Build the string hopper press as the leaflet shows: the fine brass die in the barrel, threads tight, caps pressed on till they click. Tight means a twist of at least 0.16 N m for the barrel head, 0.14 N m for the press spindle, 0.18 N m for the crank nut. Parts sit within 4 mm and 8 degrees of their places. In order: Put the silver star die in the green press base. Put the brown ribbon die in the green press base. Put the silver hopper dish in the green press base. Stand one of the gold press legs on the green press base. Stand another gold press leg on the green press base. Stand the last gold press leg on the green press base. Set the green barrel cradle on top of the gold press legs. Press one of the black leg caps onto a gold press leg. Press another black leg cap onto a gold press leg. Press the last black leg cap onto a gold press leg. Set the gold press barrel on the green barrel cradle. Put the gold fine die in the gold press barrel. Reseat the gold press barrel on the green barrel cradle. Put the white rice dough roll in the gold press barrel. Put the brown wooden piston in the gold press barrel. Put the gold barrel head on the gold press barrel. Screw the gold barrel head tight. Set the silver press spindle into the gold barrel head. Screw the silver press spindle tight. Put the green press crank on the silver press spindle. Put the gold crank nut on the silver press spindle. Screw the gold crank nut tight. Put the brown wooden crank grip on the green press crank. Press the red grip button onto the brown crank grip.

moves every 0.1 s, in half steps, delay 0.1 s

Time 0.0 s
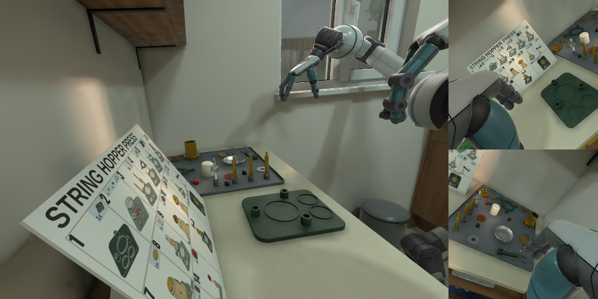C519 R583522479501600500400501500119t521486652i530630654m506630655e699472552 L586519332500600500600500499119t521513652i530370654m506370654e691467246

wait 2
R500502500 L500502500
Re500494500 Le500494500
Re498488501 Le499488498
hold
R500502500e498484501 L500502500e499484498
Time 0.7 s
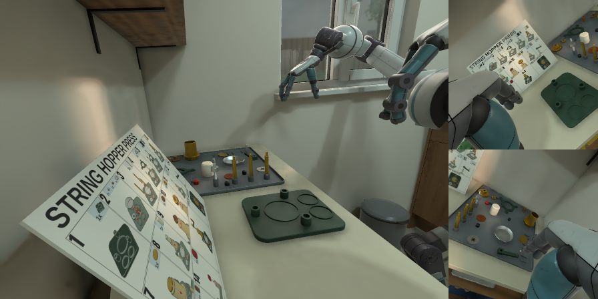C519 R583522479501600500400501500119t521486652i530630654m506630655e699470552 L586519332500600500600500499119t521513652i530370654m506370654e691465246

Re498480501 Le499480498
Re498474501 Le499474498
R500504500e497478503 Le497476500
Re497476503 L500502500e497474500
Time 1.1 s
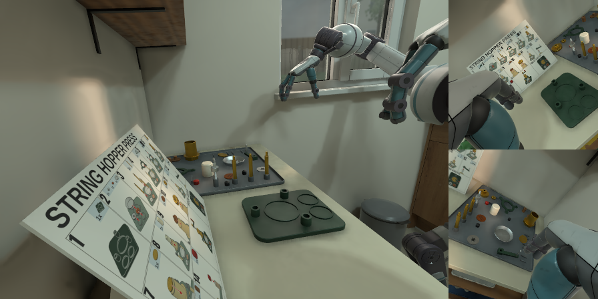C519 R583522479501600500400501500119t521486652i530630654m506630655e699466553 L586519332500600500600500499119t521513652i530370654m506370654e691460246

Re497472503 Le496472498
Re497470503 Le496468498
Re497468503 L500502500e494466500
R500502500e496466501 Le494466500
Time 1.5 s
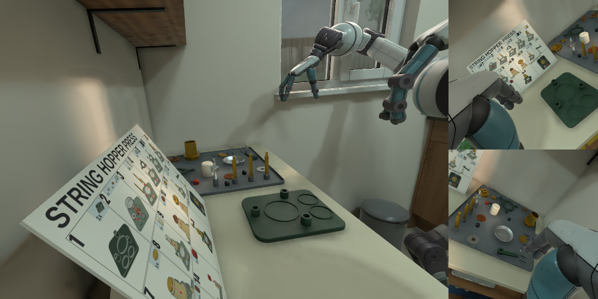C519 R583522479501600500400501500119t521486652i530630654m506630655e698459553 L586519332500600500600500499119t521513652i530370654m506370654e690454245

Re496466501 Le494464500
Re494466502 Le493464501
Re493464501 Le492464499
Re493462501 Le492462499
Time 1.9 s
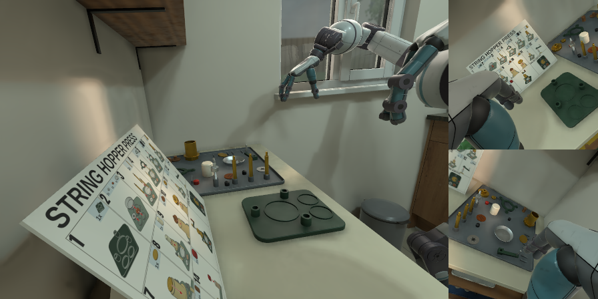C519 R583522479501600500400501500119t521486652i530630654m506630655e697452553 L586519332500600500600500499119t521513652i530370654m506370654e689446245

R500502500e492462499 Le491460502
Re492462499 L500502500e490462504
Re492462499 Le489464502
Re489462499 Le489462502
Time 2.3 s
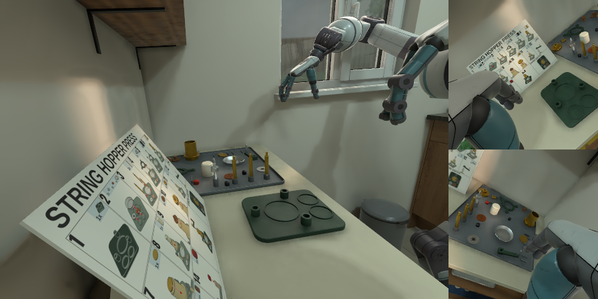C519 R583523479501600500400501500119t521486652i530630654m506630655e695444553 L586519332500600500600500499119t521513652i530370654m506370654e687438246

Re489460499 Le487458503
Re487458498 Le486456505
Re486454496 Le486456505
R497498505500500500500e502506499 L500496506e504510499
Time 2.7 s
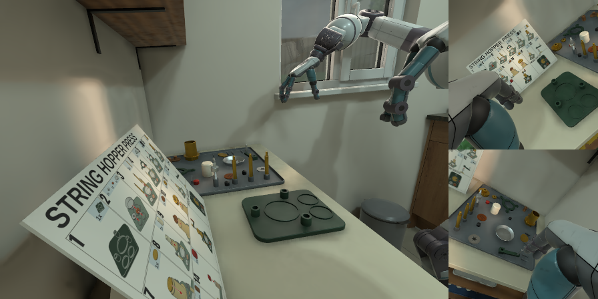C519 R583523478501600499400501501119t521486652i530630654m506630655e693438553 L586522331501600500600499499119t521514652i530370654m506370654e682432247

R497506508499500498500e504512502 Le526502496
Re505510503 L501468510
hold
hold
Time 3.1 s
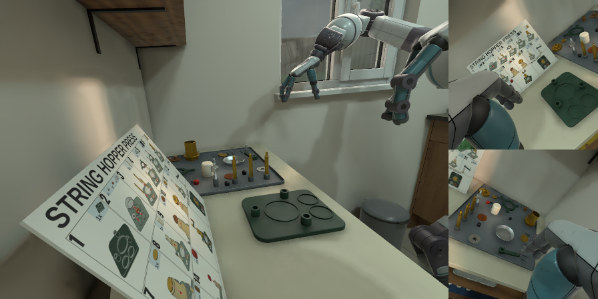C519 R583523479501600499400501500119t521486652i530630654m506630655e694440554 L586519331500600500600500499119t521514652i530370654m506370654e685433246

R498506504 B502501501
B508505502
B519511503
B530518503
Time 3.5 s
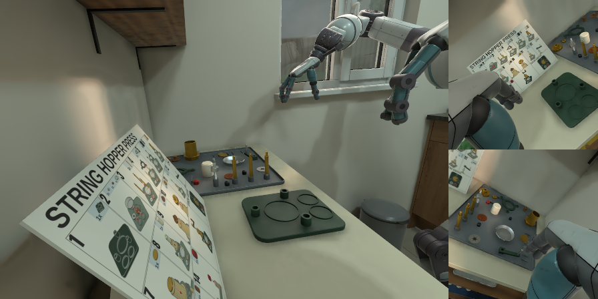C519 R582524478501600499400501500119t521486652i530630654m506630655e689440552 L585519331500600500600500499119t521514652i530370654m506370654e682433244

B541524504
B548530506
B554533507
B556534507
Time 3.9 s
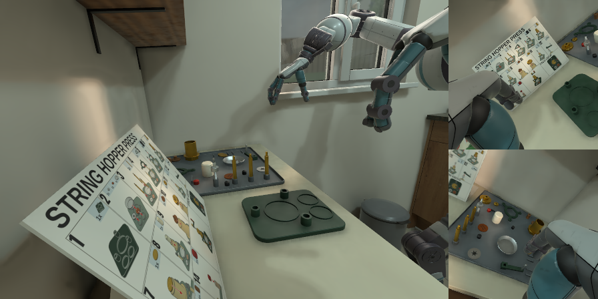C519 R562524465501600499400501499119t521486652i530630654m506630655e668440540 L567519318500600500600500501119t521514652i530370654m506370654e666433232

B556533507
B553532507
B548529506
B541525505
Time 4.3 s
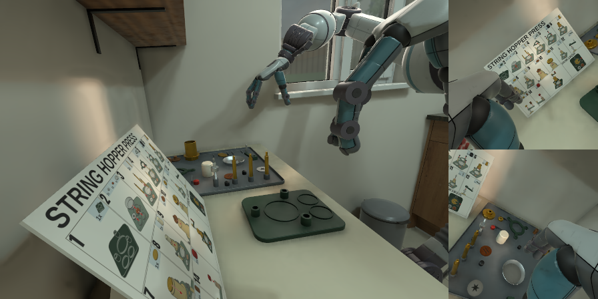C519 R537524448502600499400502497119t521486652i530630654m506630655e643440525 L545520300500600500600500503119t521514652i530370654m506370654e646433217

R504496502 B532519504
B522513503
B510506501
hold
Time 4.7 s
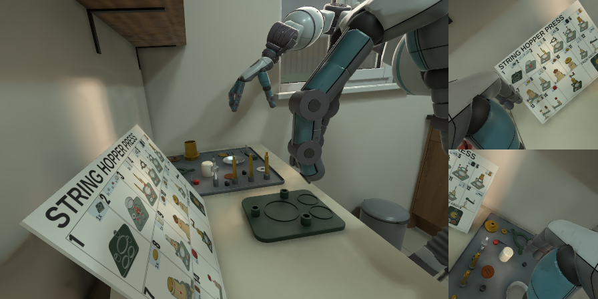C519 R524524438502600500400502496119t521486652i530630654m506630655e631439518 L534520290500600500600499504119t521514652i530370654m506370654e638433210

hold
hold
hold
hold
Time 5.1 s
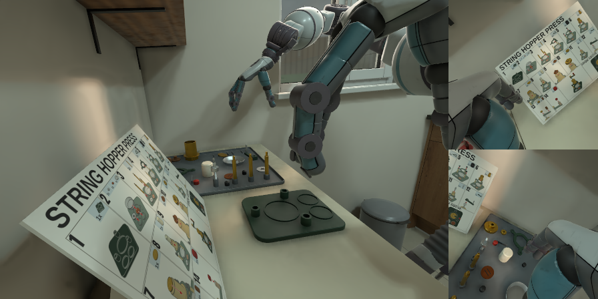C519 R526524439501600499400501496119t521486652i530630654m506630655e632440518 L535519292500600500600500504119t521514652i530370654m506370654e638433211

hold
hold
hold
hold
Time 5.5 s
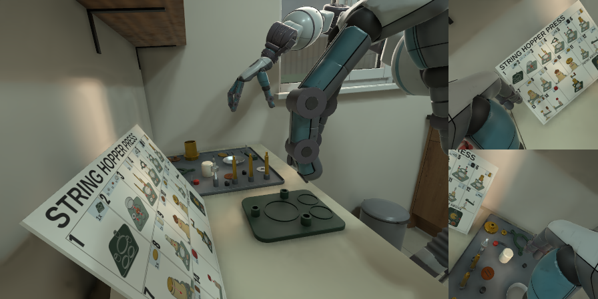C519 R525524438502600499400501496119t521486652i530630654m506630655e632440518 L534519291500600500600500504119t521514652i530370654m506370654e638433211

hold
R499496498 L499498498
R499482498e505478496 L500484500e505478506
R500462500e506454492 L500462500e509454511
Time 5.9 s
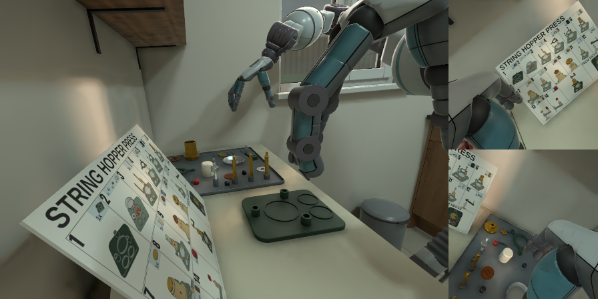C519 R525523438502600499400502496119t521486652i530630654m506630655e632438518 L534519291500600500600500504119t521514652i530370654m506370654e638431211

R503444500500500503500e511438491 L503442500500500503500e513438512
R504442502e512434489 L503440500e513436512
R503448500e509438489 L503450500e509440511
R500456500500500500500e505442490 L500456500500500500500e506442510
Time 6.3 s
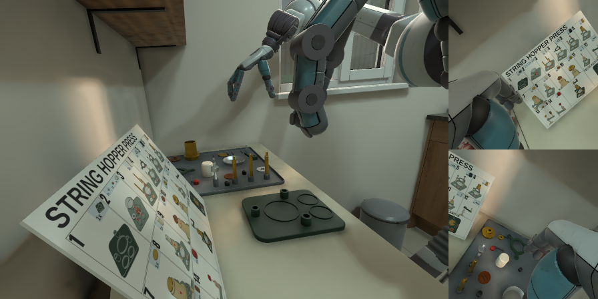C519 R525512439500600499400500496119t521486652i530630654m506630655e634425516 L535507291499600500600501504119t521514652i530370654m506370654e641418214

R497460500e504440489 L499460498e506442510
R498460501e502438487 L499460498e505442512
R500464500e501438486 L500464500e501442513
R500478500e494440484 L500476500e493444514
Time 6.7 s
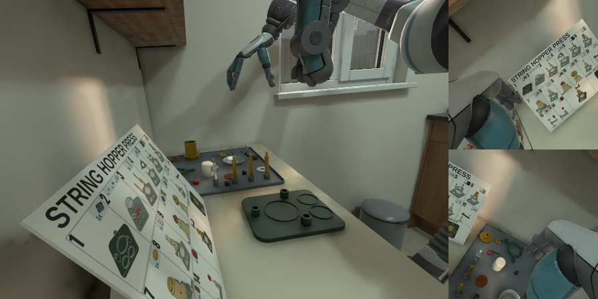C519 R525503439500600499400500496119t521486652i530630654m506630655e635412513 L535499291499600500600501504119t521514652i530370654m506370654e642406216

R499498498500500497500e487456485 L498498501500500497500e486462512
R497510500e489484494 L497510500e488486505
Re497502500
hold
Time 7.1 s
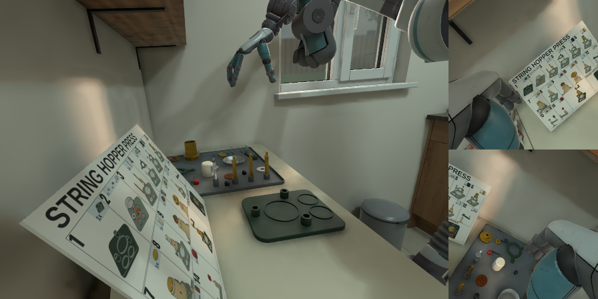C519 R525503439502600499400502496119t521486652i530630654m506630655e633407511 L535499291501600500600499504119t521514652i530370654m506370654e640401218

hold
hold
Ri499500500m500495500
Ri496500500m500471496
